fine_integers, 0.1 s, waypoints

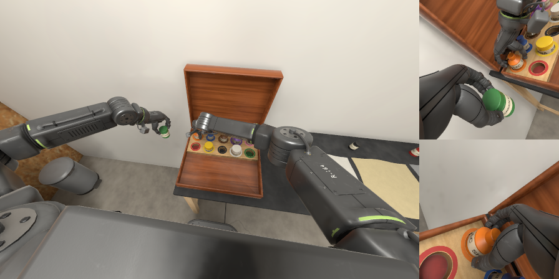R 561 136 893, 0 0 -100, 86 51 0, 53, tips 12 6 105, 20 72 106, 5 72 105, -8 35 55, -18 33 48. L 486 272 992, 0 0 -100, -87 50 0, 31, tips 13 -17 104, 19 -61 105, 5 -60 105, -8 -36 47, -18 -35 43. Base. Head 8 55. Camera 126 13 1480, 56 8 -82, 14 -99 0
56061,13553,89263,15532,27295,-33,5342,1245,618,10480,2014,7219,10562,502,7222,10491,-802,3458,5459,-1811,3305,4833,48588,27212,99240,15759,-27144,6,3128,1293,-1655,10440,1932,-6103,10485,509,-5983,10497,-834,-3574,4663,-1817,-3476,4264,0,0,0,1407,9612

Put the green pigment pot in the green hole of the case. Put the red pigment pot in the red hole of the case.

56003,13536,90069,15531,27294,-34,5495,1253,634,10492,2011,7240,10562,496,7168,10491,-802,3358,5559,-1811,3305,4933,48601,27228,99243,15913,-27018,-18,1676,1478,-3544,10019,1912,-5123,10331,496,-5231,10283,-843,-3594,4635,-1755,-3379,4341,19,12,-8,1336,9522
